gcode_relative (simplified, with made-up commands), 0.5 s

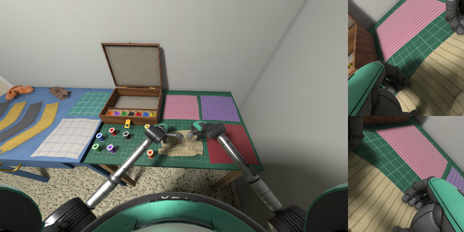R 450 -126 15, 0 3 -100, 97 24 1, 46, tips 15 16 124, 21 78 125, 4 78 125, -13 78 122, -27 80 109. L 434 48 15, -1 -2 -100, -99 10 1, 46, tips 15 -16 124, 21 -77 126, 4 -77 125, -13 -78 122, -27 -80 109. Base. Head 0 48. Camera 91 0 612, 65 0 -76, 0 -100 0

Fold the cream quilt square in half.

T1 G91 G1 X0.2 Y0.1 Z-2.4 A0.0 B0.0 C0.0 S41.5
T1 M100 (thumb) -0.1 3.6 0.1
T1 M100 (index) 0.0 -4.1 0.2
T1 M100 (middle) 0.0 -3.9 0.0
T1 M100 (ring) 0.0 -4.8 0.0
T1 M100 (little) 0.3 -4.6 -0.1
T2 G91 G1 X-0.6 Y-0.1 Z-1.6 A0.0 B0.0 C0.0 S40.6
T2 M100 (thumb) -0.1 -3.9 0.0
T2 M100 (index) -0.1 4.7 0.0
T2 M100 (middle) 0.0 3.8 -0.5
T2 M100 (ring) 0.0 4.8 0.0
T2 M100 (little) -0.1 3.8 0.0
